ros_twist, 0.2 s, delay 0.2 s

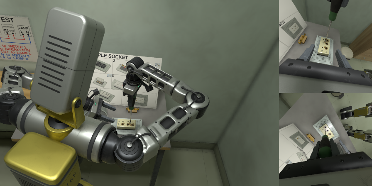R 398 -98 204, -1 1 -100, -100 4 1, 29. L 366 -11 99, 30 -83 -47, -94 -34 0, 70. Base. Camera -283 -329 925, 71 21 -68, 35 -93 8

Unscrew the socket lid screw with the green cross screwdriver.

right_twist: {linear: {x: 0.002, y: 0.000, z: 0.000}, angular: {x: 0.00, y: 0.00, z: -2.24}}
right_gripper: {position: 0.000}
left_twist: {linear: {x: 0.000, y: 0.000, z: 0.000}, angular: {x: 0.00, y: 0.00, z: 0.00}}
left_gripper: {position: 0.070}
cmd_vel: {linear: {x: 0.000, y: 0.000}, angular: {z: 0.00}}
